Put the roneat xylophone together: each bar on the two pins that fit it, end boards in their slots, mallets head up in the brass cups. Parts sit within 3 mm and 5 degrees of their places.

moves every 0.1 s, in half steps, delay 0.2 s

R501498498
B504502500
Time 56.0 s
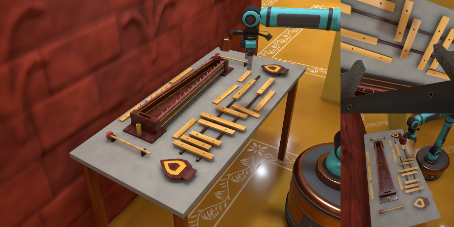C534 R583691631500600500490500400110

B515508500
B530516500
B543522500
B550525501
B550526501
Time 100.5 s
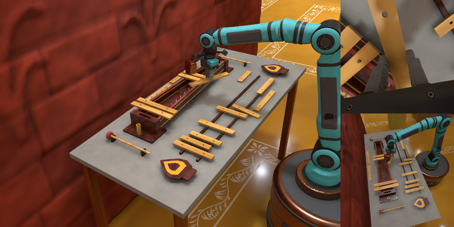C534 R537726659500600500541500409029

R407500449502544501500
R407502449502544501500
R410502449500544503500
R410502449499546502500
R408502447499546502500
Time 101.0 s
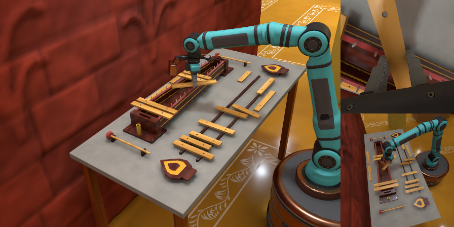C534 R516727648501600500508500400029

R408502447500544500500
R408502447500544500500
R408502447500544500500
R408504447500544503500
R408506447502544501500
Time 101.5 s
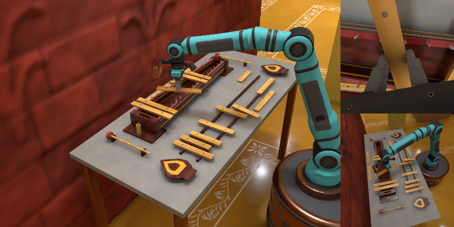C534 R496728637501600500473500404029

R415508451502542501500
R427510459500536500500
R450510470499526502500
R475504483
hold
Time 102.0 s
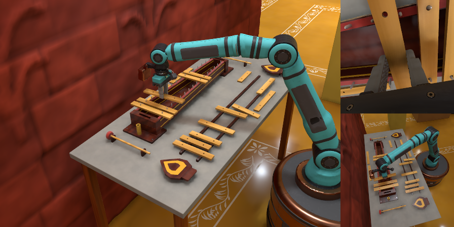C534 R477730627500600500445501417029

hold
hold
hold
R501506498
R503516500
R503524500
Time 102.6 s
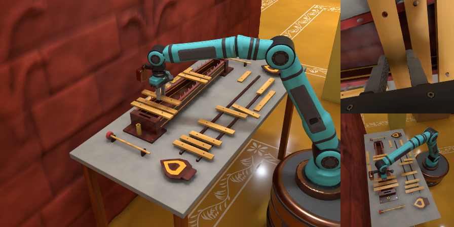C534 R475731626500600500442500419029

R503526500
R501526498
R501524498
R501514498
hold
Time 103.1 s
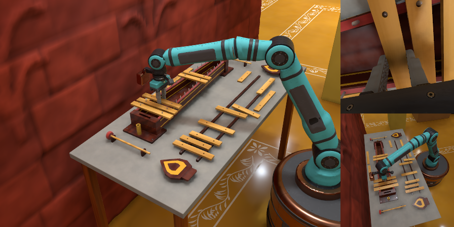C534 R475736626500600500442500419029

hold
R501500498500500500510
R503500500500500500504
R503494500
R506464500
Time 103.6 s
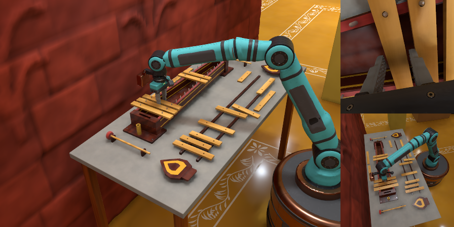C534 R475738626500600500442500419039

R516432500502504501500
R543416505502514501500
R576426510500526500500
R609456517500536500503
R628486520500540500504
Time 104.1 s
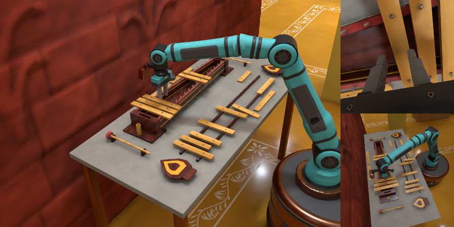C534 R479728626500600500438500422033

R636510520500544500500
R636522520500544500500
R636524520500544500500
R636524520501544498503
R636524522501544498500
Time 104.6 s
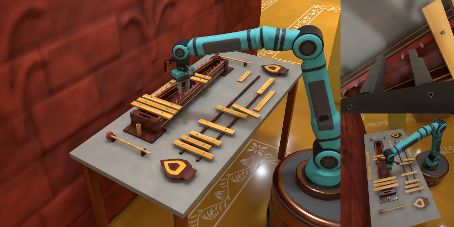C534 R506727631499600500416499445037

R638524521501544498500
R638526521500544500500
R636524520500544500500
R636526520500544497500
R635524521500544497500
